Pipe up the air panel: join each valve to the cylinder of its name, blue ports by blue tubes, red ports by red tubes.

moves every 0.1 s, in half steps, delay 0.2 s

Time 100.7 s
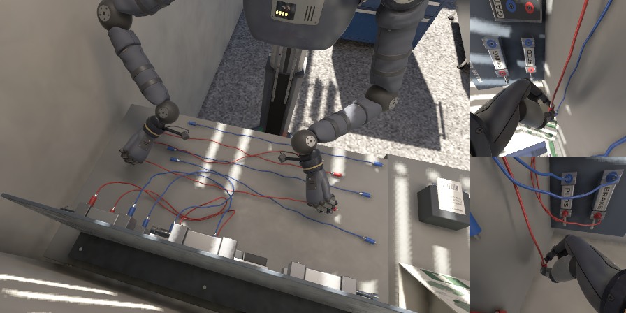C561 R408696362424564510486500401002t514535625i517558627m507545563r490543556l478542551e408617436 L571696320571564473536500593002t515466624i516442626m507455563r490457556l478458551e616662399

R528488596 L522490596t502483494i503517493e540490553
R529480587 L516480591m500500499
R533454557t506519493i495480491 L498454568
R537430524t511516494 L477430539
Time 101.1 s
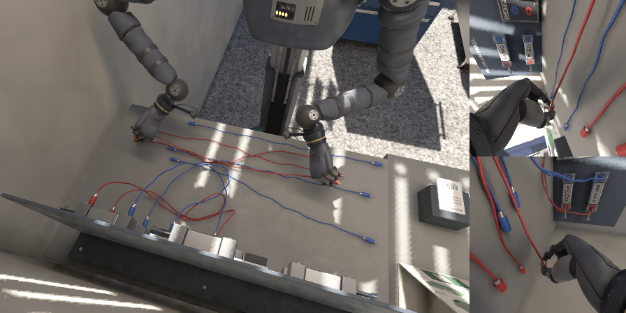C561 R414693383424564510486500401000t510538624i526555626m507545563r490543556l478542551e406610445 L576694341572564473536500593002t515465624i516442626m507455563r490457556l478458551e624660411

R536418493t514515495i495480491 L463418509e443520520
R533422473502498499500t516516495i498480491 L461422489501502497500e424522530
R544448453504486501500 L475456472503512495500t502486496i503514495e457512509
R559476440506472505500t510519494i503484494 L491492459504526492500t502488496i502513496e508500479
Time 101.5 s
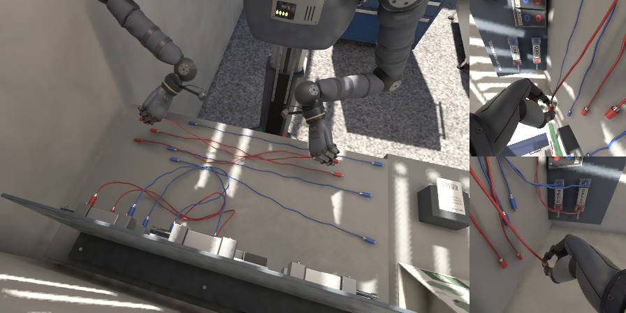C561 R421681388424564510486500401000t507538623i519557626m507545563r490543556l478542551e405606447 L572681348571564473536500593002t515465624i516442626m507455562r490457556l478458551e619662415

R569488432506464505500t500514496i501490497r500500499e510540459 L501508451505532490500t502486495i502514495
R570490430508464504500t495512497i501491497e511536455 L503512451505534490500t501487496i501513496
R568490430508464504500i502490497r499500500e513534454 L501512449506534492500t501486495i502515494
R567492433508464504500t496512496i502488496 L499512450508536491500t501487496i502513495
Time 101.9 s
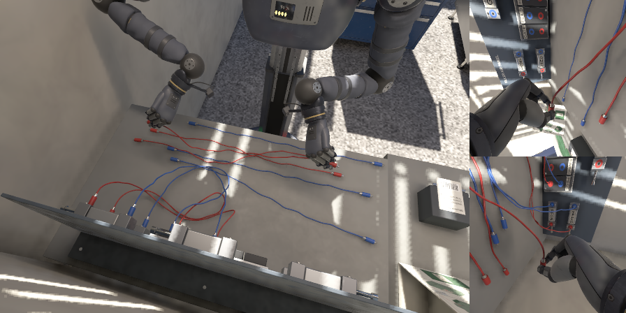C561 R434673373422562497507504400002t521535625i516558626m507545563r490543556l478542551e407613438 L569676339569561462552494585002t516465624i516442626m507455562r490457556l478458551e619663410

R565492433507464502500t499514495i503486495 L498510453508536491500t502486495i503515494
R567490433507464502500t500512496i502487496 L500510452506534492500t502484494i503516494
R566490431507462502500t501514495i502486495r501500500 L501510451506534492500t502483494i503517494
R566490431507462502500t501516495i502484495 L501510449506534492500
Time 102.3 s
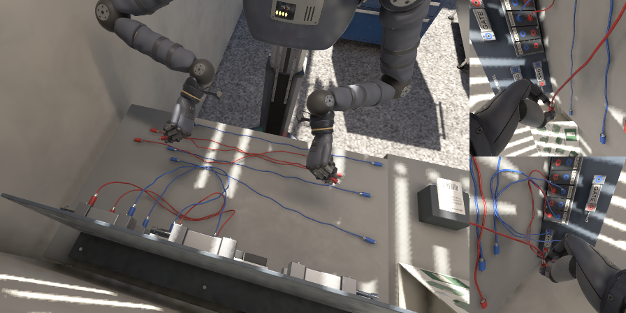C561 R449671358423561480533510406002t516534625i516558626m507545563r489543556l478542551e410620428 L568679328562559447572485568002t515465624i516442626m507455562r490457556l478458551e628658401

R566490431505464503500t501518494i503483493e517510442 L499510450505534490500
R566494431505464503500t501520494i503481493e520506437 L500510452505536490500
R564502432508464504500t502521493i503479492 L501510451508536491500
R565508433508464504500i503480492 L501510449508534491500
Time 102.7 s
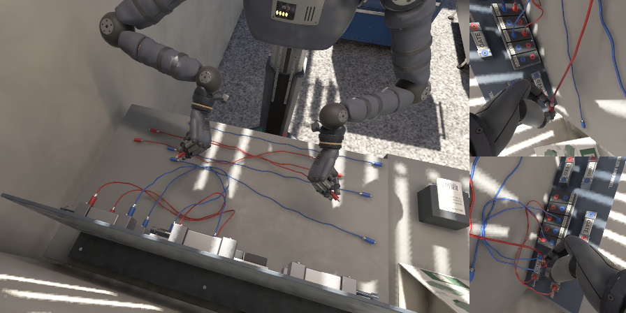C561 R463669342430560462557516419002t515535625i517557626m507545563r490543556l478542551e414623415 L567681317551557435585477547002t516465624i517442626m507455562r490457556l478458551e635652391

R564516432507464502500 L501510449508534491500
R564524432507464502500 L501510451508534491500
R564530432507462502500 L501510449506534492500
R564530432507462502500 L501510449506534492500
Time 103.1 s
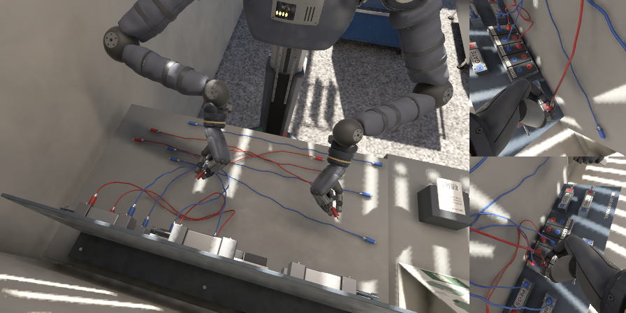C561 R478671326440561448576522438001t514535625i520557627m507545563r490543556l478542551e421624402 L567683305537557427592468522002t516465624i517442626m507455562r490457556l478458551e641644380

R564532432507464502500e537490438 L501510449508534491500
R563540434507464502500t507520493i499480491 L501510449508536491500
R556554436507468502500t508520493 L502512445508534491500
R544564440507472502500 L498514442506532492500
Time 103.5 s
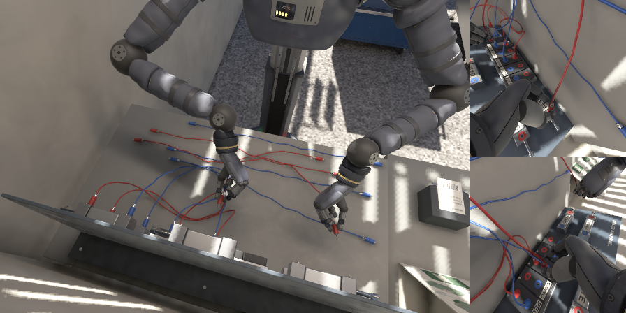C561 R491677313452563438587526459000t511536625i520557627m507545563r490543556l478542551e427624393 L566685296524558422593462500002t516465624i517442626m507455562r490457556l478458551e643637373

R525560440504482501500 L493518437505524494500
R506550439502490499500 L488524435503516497500t503486495i502514494
R494538447i503481492 L486524443501510497500t502491498i501509497
R489524459 L489520459t502489497i501511496
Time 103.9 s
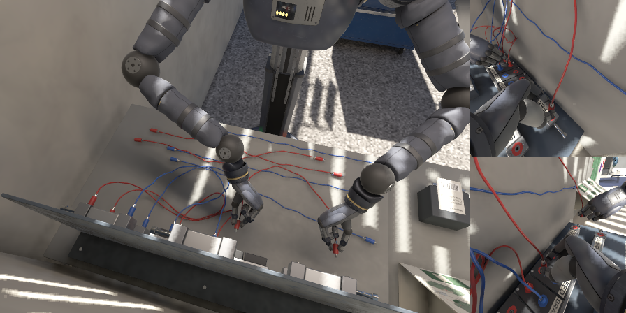C561 R501690299464565433593530478001t516535625i516557626m507545563r490543556l478542551e437624381 L566688282510561421588457478002t516465624i517442626m507455562r490457556l478458551e641630362

R493512479t501519494i503483494 L493510479t501491497i500509497
R498502494t500513496i502488497 L498502494t501492498i501508498
Rt500512496i502490497 Lm500500501
Ri502489496
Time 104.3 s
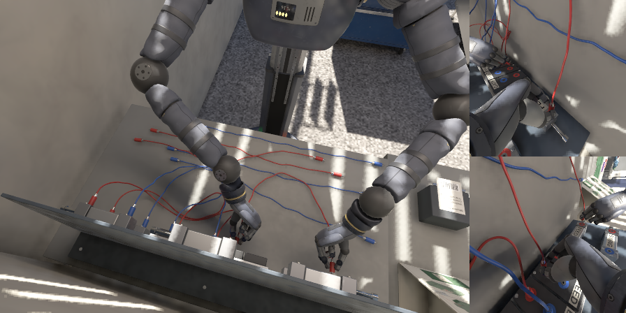C561 R500696289465565432594529480002t517535625i516558626m507545563r490543556l478542551e443623377 L563693273507561421586456474002t516466624i516442626m507455562r490457556l478458551e634630356

Rt500511497i502488496 Li501508497r499500501
Rm500500501
hold
hold
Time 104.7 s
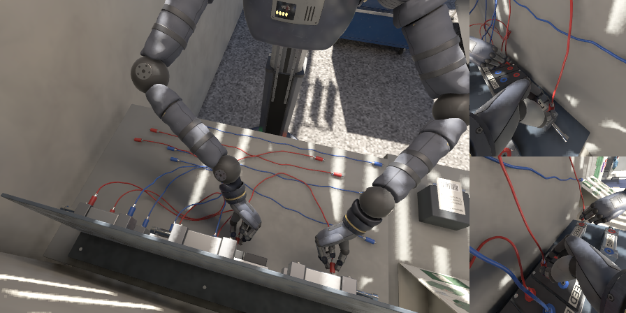C561 R500695290465565432594529480002t516534625i516558626m507545563r490543556l478542551e443623377 L563693273507561421586456474003t517466624i516442626m507455563r490457556l478458551e634630356

R499500496494492502500t499514496i502487496l501499501 L498498494502510499500t500490497i501510497
R499502490490488503500t500518494i503483494 L496496489503518501500t500486495i502514495
R498502486494492502500i503482493m500500499 L495496485503512501500r500500499
R498500488l500501500 L496500487t501485495i503515495
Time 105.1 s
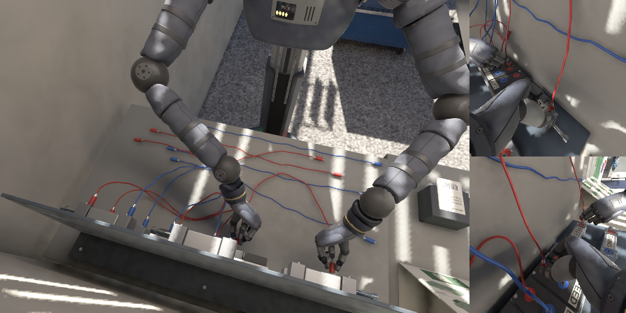C561 R500695289467563429594530483002t515535625i516558627m507545564r490543556l478541551e443623377 L563692272503562421585457470002t517465624i516442626m507455563r489457557l478458551e633629354

R494498489500498500500 L496500489500502500500
R495498491 L497498490
R495498491498500501500 L498498492498498501500
R494502489498502501500t500521492i503479492 L496500493496496501500t500483494i502518493
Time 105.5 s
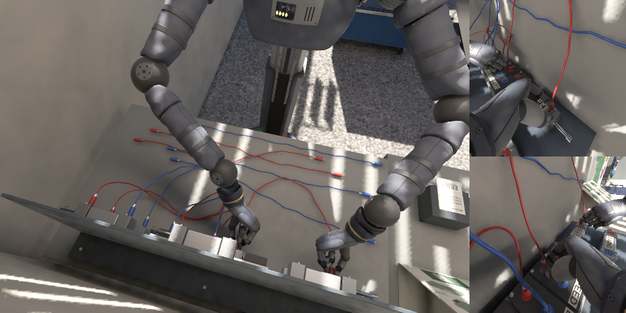C561 R499695286469562428594530485001t515535625i516557626m507545563r490543556l478542551e443622376 L562692269500562422584457466002t517465624i517442626m507455563r490457556l478458551e631628353

R494504489498504501500t501524491i504476490 L495502491496494501500t500480492i502521491
R492502488498506501500t501527489i505473488 L496502489496494501500t501477491i504524490
R491500484498506501500t502529487i506470485 L496500487496494501500t501475489i505526488
R490500482498504501500t502532485i506468483 L495500485496494501500t501472487i506529486
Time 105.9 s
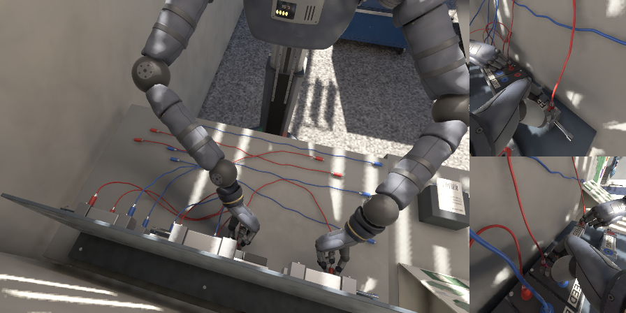C561 R499695286468561427594530484001t515535625i516558626m507545563r490543556l478542551e444623376 L562692269502561421585457469001t517464624i516442626m507455563r490457556l478458551e631629353

R488502481t502533485i506466482 L496500480496496501500t501471487i506531485
R485502479498502501500 L496502480
R485502479 L496502480t500472487m500500499
hold
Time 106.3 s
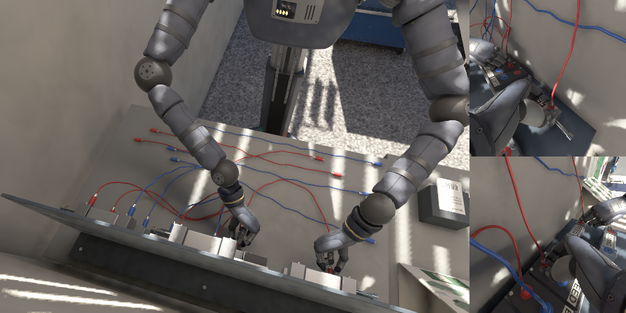C561 R499695286467560428594530482000t516536625i517557626m507545563r490543556l478542551e445624376 L561692269504559420586457473000t518463624i516442626m507455563r490457556l478458551e630630353

hold
hold
hold
R493502492t500517494i502482493 L500500494t499485495i502517494
R501502502500500500500t500499500i500499500 L501500504500500500500t499500500i500501500
